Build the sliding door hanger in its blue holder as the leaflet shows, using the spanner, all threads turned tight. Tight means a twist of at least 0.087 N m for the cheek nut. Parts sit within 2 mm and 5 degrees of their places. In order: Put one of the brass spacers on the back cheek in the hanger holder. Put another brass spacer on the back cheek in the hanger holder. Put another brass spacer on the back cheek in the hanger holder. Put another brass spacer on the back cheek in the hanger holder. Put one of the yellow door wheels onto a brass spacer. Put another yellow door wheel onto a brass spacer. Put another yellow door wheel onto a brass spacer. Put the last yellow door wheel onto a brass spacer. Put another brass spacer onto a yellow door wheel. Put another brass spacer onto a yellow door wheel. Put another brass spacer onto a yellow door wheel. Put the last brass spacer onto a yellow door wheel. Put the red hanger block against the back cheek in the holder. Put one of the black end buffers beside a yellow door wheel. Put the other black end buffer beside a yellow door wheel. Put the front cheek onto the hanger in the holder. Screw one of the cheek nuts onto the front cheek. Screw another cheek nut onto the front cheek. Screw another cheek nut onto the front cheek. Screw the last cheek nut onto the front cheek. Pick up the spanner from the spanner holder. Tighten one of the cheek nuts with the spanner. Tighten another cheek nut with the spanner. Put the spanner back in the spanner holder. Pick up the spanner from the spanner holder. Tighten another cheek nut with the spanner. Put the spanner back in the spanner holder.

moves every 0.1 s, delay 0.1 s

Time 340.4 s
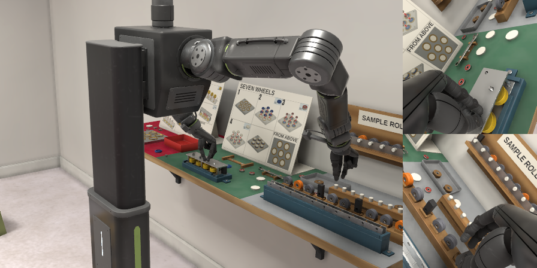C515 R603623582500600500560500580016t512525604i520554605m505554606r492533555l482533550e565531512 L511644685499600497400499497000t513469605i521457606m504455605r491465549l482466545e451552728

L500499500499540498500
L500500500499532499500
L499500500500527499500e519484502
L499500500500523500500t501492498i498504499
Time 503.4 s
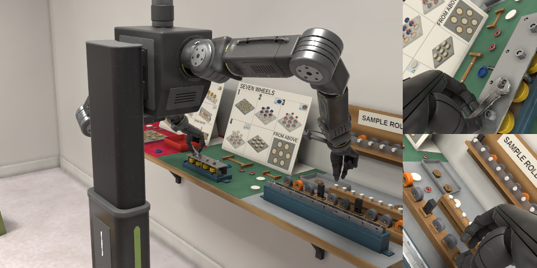C515 R604623582500600500560500580016t512525604i520554605m505554606r492533555l482533550e565531512 L500645708502599513403505477006t512470604i520451604m505451605r492465547l483468545e410605666

L505500500500512500500e507503506
L507500501500517500500e508502512
L509499501500521500500e506499521
L510499501500523500500e504495528
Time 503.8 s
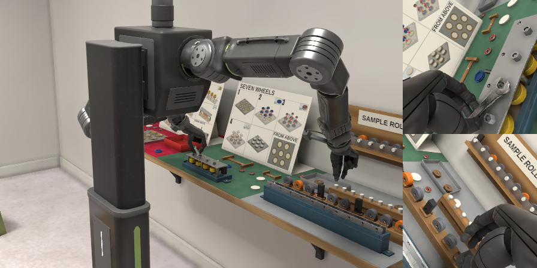C515 R603623582500600500560500580016t512525604i520554605m505554606r492533555l482533550e565531512 L502645707503599513401505487006t512470604i520451604m505451605r492465547l483468545e412606667

L510499500500523500500e503492533
L510500500500524500500
L510499500500524500500
L509499499500523500500
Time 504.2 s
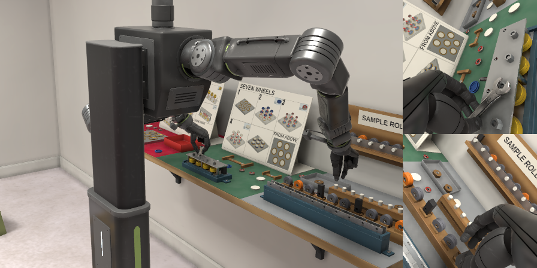C515 R604623582500600500560500580016t512525604i520554605m505554606r492533555l482533550e565531512 L505645708506599512401504511006t512470604i520451604m505451605r492465547l483468545e413604675

L507499498499519499500
L505499498499514499500
hold
hold
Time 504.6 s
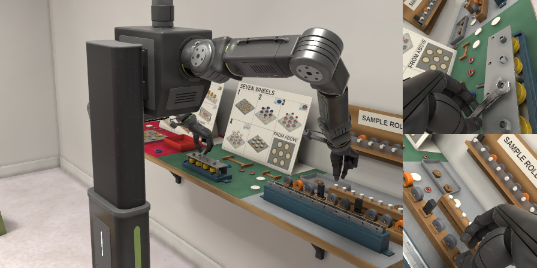C515 R604623582500600500560500580016t512525604i520554605m505554606r492533555l482533550e565531512 L508645707508599510405505532006t512470604i520451604m505451605r492465547l483468545e415602683

hold
hold
hold
L501500500500503500500
L502500499500506500500
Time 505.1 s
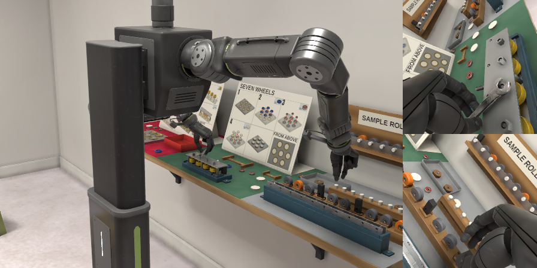C515 R603623582500600500560500580016t512525604i520554605m505554606r492533555l482533550e565531512 L508645707509599509407505535006t512470604i520451604m505451605r492465547l483468545e416602685

L504500498500511500500
L506499496500516500500
L507499496500519500500
L508499495500521500500
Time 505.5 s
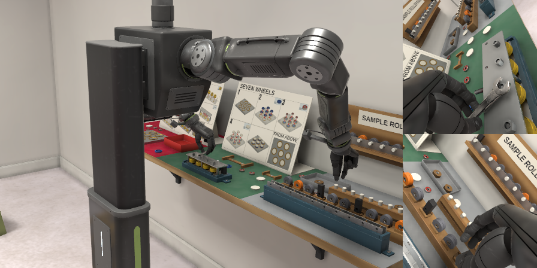C515 R603623582500600500560500580016t512525604i520554605m505554606r492533555l482533550e565531512 L510645706510599509411505546006t512470604i520451604m505451605r492465547l483468545e417601687

L508499495500522500500
L508499494500522499500e515492522
L507499494500522499500e514488525
L506499493500522499500e513485527
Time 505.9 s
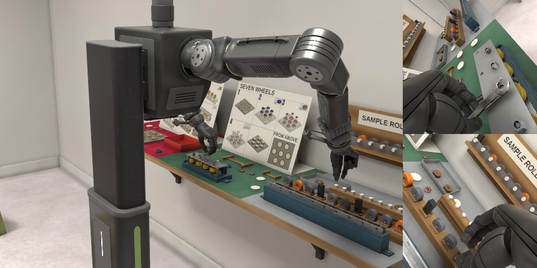C515 R604623582500600500560500580016t512525604i520554605m505554606r492533555l482533550e565531512 L513645704512599506424505565006t512470604i520451604m505451605r492465547l483468545e422600693

L506499493500521500500e515485527
L505499493500521500500e515486525
L504499494500517500500e514488520
L502499495500513500500e511491515
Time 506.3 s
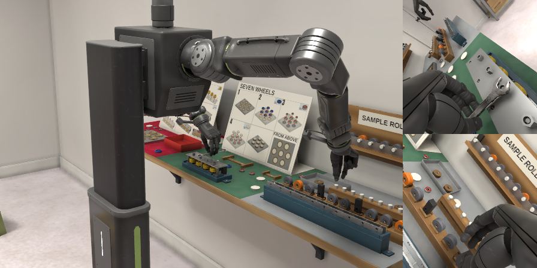C515 R604623582500600500560500580016t512525604i520554605m505554606r492533555l482533550e565531512 L515645702513599504440505580006t512470604i520451604m505451605r492465547l483468545e426596701

L501499497e507494509
hold
hold
hold
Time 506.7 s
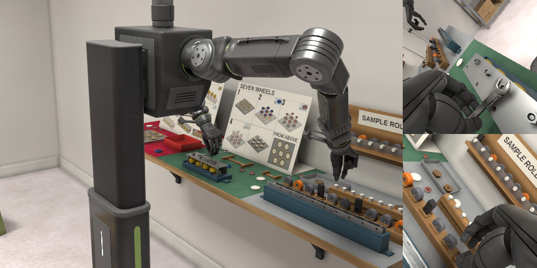C515 R604623582500600500560500580016t512525604i520554605m505554606r492533555l482533550e565531512 L516645701513599503448505585006t512470604i520451604m505451605r492465547l483468545e429593704

hold
L500500499500503500500
L500500497500507500500e506496506
L502499495500512500500e511494511
L503499493500517500500e515491515
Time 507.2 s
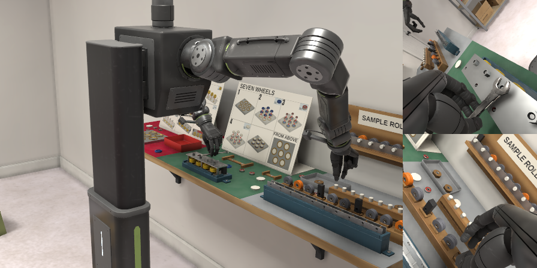C515 R603623582500600500560500580016t512525604i520554605m505554606r492533555l482533550e565531512 L516645701513599502451505587006t512470604i520451604m505451605r492465547l483468545e430593705

L503499491500520500500e519490516
L503499490500522500500e521490515
L503499489500523500500e522490514
L502499490500523500500e522491513
